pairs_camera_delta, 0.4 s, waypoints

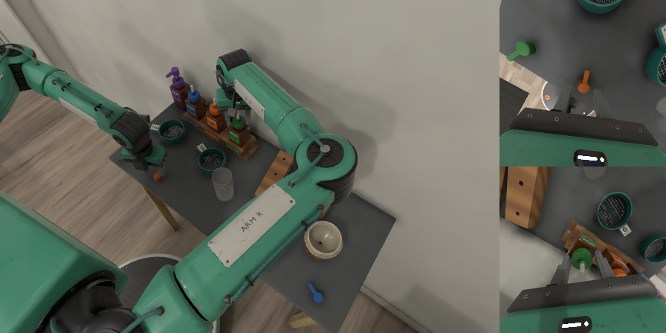R -36 -141 892, 0 50 87, -99 9 -5, 48. L -300 13 907, 0 51 86, 98 15 -9, 42. Base. Camera 1617, 0 -51 -86

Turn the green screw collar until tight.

R: position x=+0 y=+0 z=+0 rotation rx=-0.1 ry=+3.0 rz=+5.3 grip=-11 | L: position x=+0 y=+0 z=+0 | base forward=+0 left=+0 turn_left=+0.0
